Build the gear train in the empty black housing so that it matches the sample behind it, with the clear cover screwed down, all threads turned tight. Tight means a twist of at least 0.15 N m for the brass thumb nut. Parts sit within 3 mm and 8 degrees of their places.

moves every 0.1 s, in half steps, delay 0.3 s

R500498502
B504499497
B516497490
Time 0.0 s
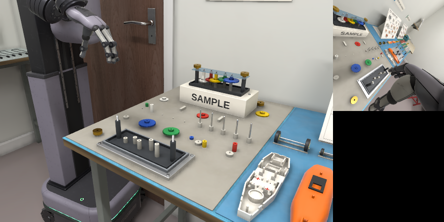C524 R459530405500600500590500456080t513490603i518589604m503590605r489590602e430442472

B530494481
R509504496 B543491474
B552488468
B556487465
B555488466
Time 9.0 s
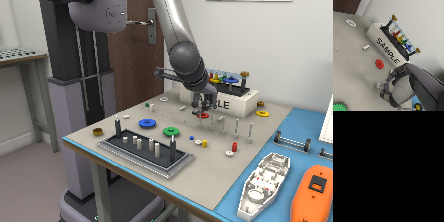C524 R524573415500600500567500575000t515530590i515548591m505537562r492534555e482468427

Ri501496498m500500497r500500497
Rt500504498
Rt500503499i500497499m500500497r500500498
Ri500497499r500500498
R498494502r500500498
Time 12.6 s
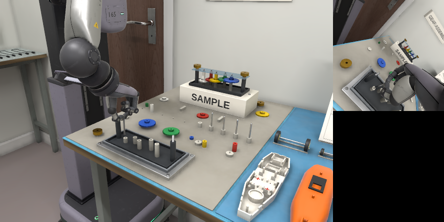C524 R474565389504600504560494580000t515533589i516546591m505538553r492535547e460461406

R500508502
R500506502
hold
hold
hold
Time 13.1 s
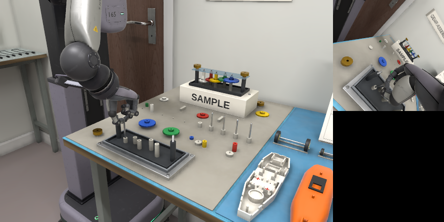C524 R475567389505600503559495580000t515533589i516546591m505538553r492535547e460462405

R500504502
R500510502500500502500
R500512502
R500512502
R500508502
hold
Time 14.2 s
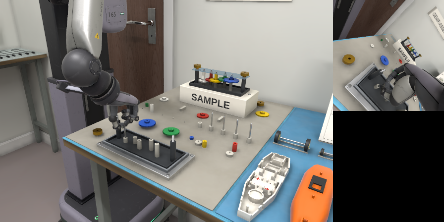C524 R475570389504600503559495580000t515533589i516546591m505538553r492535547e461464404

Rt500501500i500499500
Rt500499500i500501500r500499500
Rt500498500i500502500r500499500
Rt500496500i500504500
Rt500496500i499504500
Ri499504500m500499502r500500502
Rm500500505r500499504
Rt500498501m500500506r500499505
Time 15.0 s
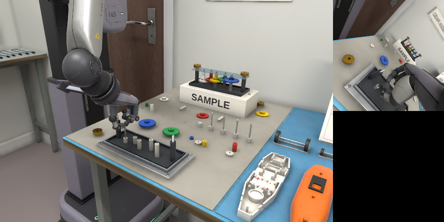C524 R475570389504600503559495580000t515531589i516548591m505538553r492535547e461464404

Rm500500505r500499505
R500496502m500500505r500500504
R500482502i500501500m500500502r500500503
R501464506t499496500i499504500m500500502
R504438521498498500500t498488500i498512500m500500501
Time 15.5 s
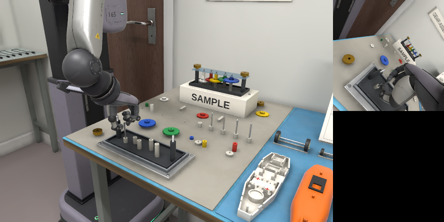C524 R475570389504600503559495580004t515527590i515552591m505537558r492534552e461464404

R510424543
R520440575500496502500t499491500m500500501e507430550
R527472603
R532502620500496502500i500501500
R535516625500496502500
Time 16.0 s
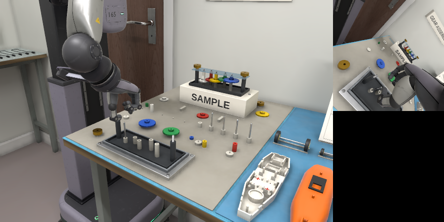C524 R475562391504600502559496581018t513518591i514561591m505537561r492534555e461456409

R536522627500496502500
R536524629500496502500
R534524629500496502500
R532524629498496502500
R534524629498496502500
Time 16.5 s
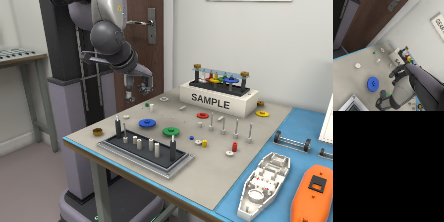C524 R482561414503600502557497582024t513514591i513564591m505537562r492534555e465449418

R534526629500496502500e530514526
R534526627500496502500e533520527
R534526627500496502500
R531524622500496502500
R529524614500496502500e540528545
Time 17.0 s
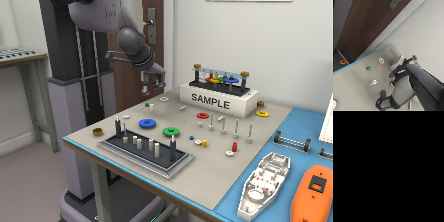C524 R489566441501600500555499584024t513514591i513564591m505537562r492534555e472450425

R522528586e530534522
R514530556500498500500e520538500
R507522528e512530492
R502512511e505516493
Re501506496
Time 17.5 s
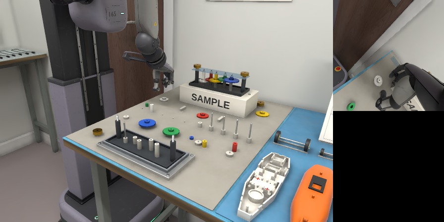C524 R496572465500600500552500585024t513514591i513564591m505537562r492534555e480455433

hold
hold
hold
hold
R502508500
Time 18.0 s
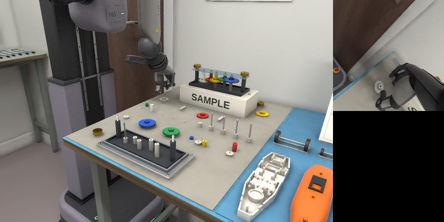C524 R497575468500600500552500585024t513514591i513564591m505537562r492534555e481459432

R502516500
R502530500
R500538500e512540490
R500536500e508540481
R500530500e503534476
R500518500
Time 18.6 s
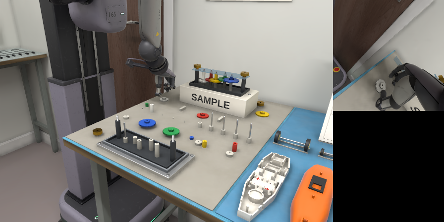C524 R497578468500600500552500585024t513514591i513564591m505537562r492534555e482461432

hold
hold
Rt500504500i500496500
Rt501505500i501495500
hold
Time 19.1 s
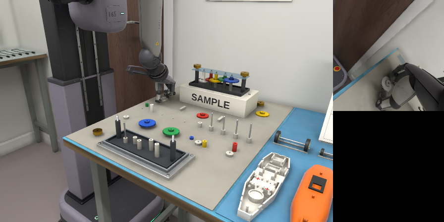C524 R497583468500600500552500585024t513514591i513564591m505537562r492534555e483468429

Ri501495500
Ri500495500
Rt500502500i500498500
Rt500500499
Rt500503499i501498499m500500498r500500498
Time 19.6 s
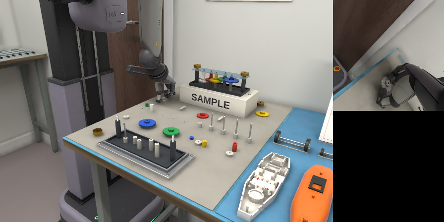C524 R497583468500600500552500585016t514519591i514558591m505537562r492534555e483468429

Rt500502499m500500497
R500492502t500504499i500495498r500500497
R500482502m500500497
R500472502t500504499i500494498m500500497r500500498
R500466502i501494498r500500498
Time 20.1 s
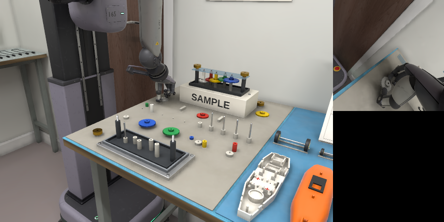C524 R497583468500600500552500585015t514519590i515558591m505537560r492534553e483468429

R500474500t500505498i501493498m500500497r500500498
hold
Rt500507497i501492497m500500498r500501498
hold
Rm500501498r500501498
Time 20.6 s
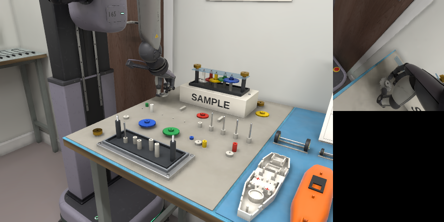C524 R497578468500600500552500585015t514519591i514557592m506537556r492534550e481463429

hold
R498492498
R496480489r500501499
R490472466
R480472433502500502500
R472476403503500505500e427482414
R466480383e437476439
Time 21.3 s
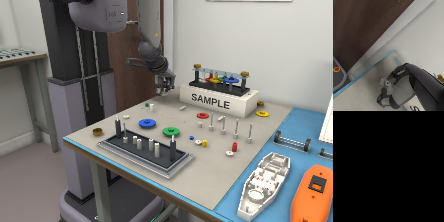C524 R497576467500600500552500585015t514520591i514557592m506538553r492535548e480461428

R463480375503500505500e458466477
R462478372503500507500e477466502
R462476372e486472508
R460476370500500508500e489482502
R460478370503500507500
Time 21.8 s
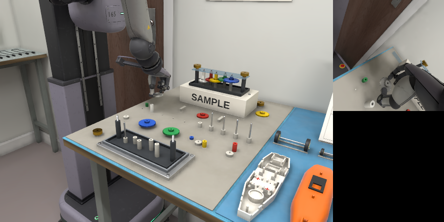C524 R492571448499600502552499585015t514520591i514558592m506538553r492536547e468456415

R460478370503500507500
R462478370503498507500
R462478370501498506500
R463478375501500506500
R465480379501500506500e478526465
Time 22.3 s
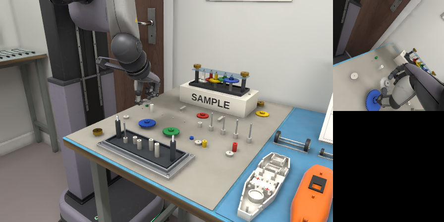C524 R484567421494600504553499585015t514520591i514558592m506538553r492536547e465453414

R469488398501500504500
R477504428501500504500
R488512459
R495512483
hold
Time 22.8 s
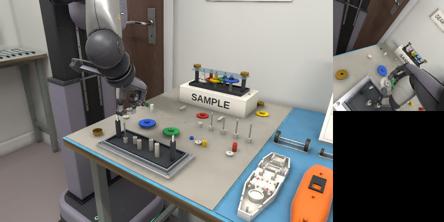C524 R476563394490599506552500585015t514520591i514558592m506538553r492536547e462457408

hold
hold
R500500502500500500500
R502502502
R502506502502500502500
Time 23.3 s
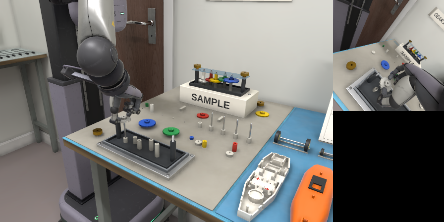C524 R474565389489599506552500585015t514520591i514558592m506538553r492536547e461461406

R502506502
R500506502
R499506504
hold
hold
hold
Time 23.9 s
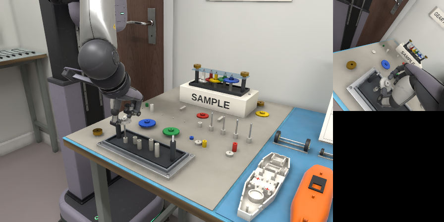C524 R474566389488599507552500585015t514520591i514558592m506538553r492536547e462463406

hold
R500508502
R500520500
R500532500
R500540500
R500542502
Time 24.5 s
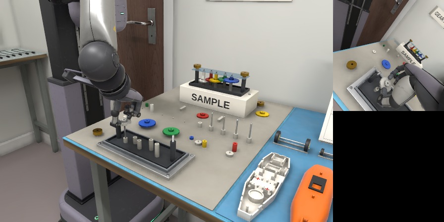C524 R474567389488599507552500585015t514520591i514558592m506538553r492536547e462463405

R499538504
R499526504
hold
hold
hold
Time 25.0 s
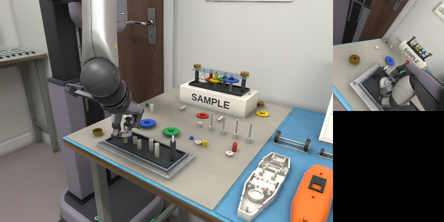C524 R474575389488599507552500585015t514520591i514558592m506538553r492536547e463470403

hold
Rt500503499i501496499
Rt501500500i500499500
Rt500498500i500502500
Rt499497500i499503500
